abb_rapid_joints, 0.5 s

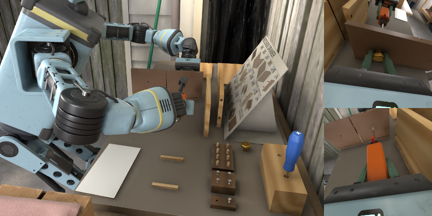R joints 118 74 -105 118 140 -27 110, 476 -196 89, 26 84 -47, 95 -30 0, 42. L joints 109 31 -86 79 138 -62 102, 544 23 96, -25 -83 -50, -96 29 0, 30. Torso joints 341. Base. Camera 298 -1073 551, 11 88 -46, 99 -13 0
T_ROB_R: MoveAbsJ [117.8,73.5,-105.4,118.3,139.6,-27.0,110.0], vmax, fine, tool0;
T_ROB_R: g_MoveTo 41.8;
T_ROB_L: MoveAbsJ [108.9,31.4,-85.7,78.8,137.8,-61.7,102.2], vmax, fine, tool0;
T_ROB_L: g_MoveTo 29.8;
Set_torso [341.4];
Set_base [0.0,0.0,0.0];

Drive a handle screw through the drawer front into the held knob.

T_ROB_R: MoveAbsJ [117.8,73.1,-105.3,118.3,139.5,-26.6,110.3], vmax, fine, tool0;
T_ROB_R: g_MoveTo 32.0;
T_ROB_L: MoveAbsJ [108.9,31.4,-85.7,78.9,137.8,-61.7,102.2], vmax, fine, tool0;
T_ROB_L: g_MoveTo 0.3;
